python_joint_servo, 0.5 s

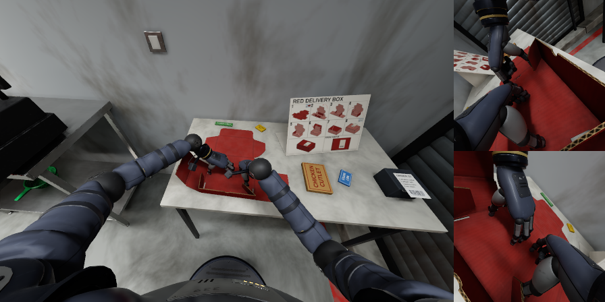R joints 20 12 -38 105 8 -82 27, 498 -49 38, -6 -2 -100, 97 25 -6, 49, tips 15 3 125, 15 92 126, 6 44 74, -10 40 66, -21 39 60. L joints 51 27 -67 74 89 -61 -62, 529 63 16, 2 -2 -100, 5 100 -2, 86, tips 16 4 124, 21 -98 126, 4 -96 125, -12 -98 121, -27 -95 107. Torso joints 738. Base. Camera 123 6 647, 66 4 -75, 6 -100 0
right.servo_j([0.349, 0.211, -0.664, 1.825, 0.134, -1.440, 0.465])
right.gripper.move(0.049)
right.move_thumb(0.015, 0.003, 0.125)
right.move_index(0.015, 0.092, 0.126)
right.move_middle(0.006, 0.044, 0.074)
right.move_ring(-0.010, 0.040, 0.066)
right.move_little(-0.021, 0.039, 0.060)
left.servo_j([0.888, 0.479, -1.168, 1.298, 1.551, -1.064, -1.074])
left.gripper.move(0.086)
left.move_thumb(0.016, 0.004, 0.124)
left.move_index(0.021, -0.098, 0.126)
left.move_middle(0.004, -0.096, 0.125)
left.move_ring(-0.012, -0.098, 0.121)
left.move_little(-0.027, -0.095, 0.107)
torso.move(0.738)
base.move(0.000, 0.000, 0.000)

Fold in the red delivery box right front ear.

right.servo_j([0.358, 0.207, -0.660, 1.798, 0.141, -1.426, 0.459])
right.gripper.move(0.051)
right.move_thumb(0.016, 0.002, 0.124)
right.move_middle(0.006, 0.044, 0.075)
right.move_little(-0.021, 0.039, 0.059)
left.servo_j([0.884, 0.452, -1.188, 1.244, 1.535, -1.068, -1.086])
left.gripper.move(0.088)
left.move_thumb(0.013, 0.000, 0.125)
left.move_middle(0.001, -0.109, 0.127)
left.move_ring(-0.012, -0.097, 0.122)
left.move_little(-0.028, -0.098, 0.105)
torso.move(0.737)
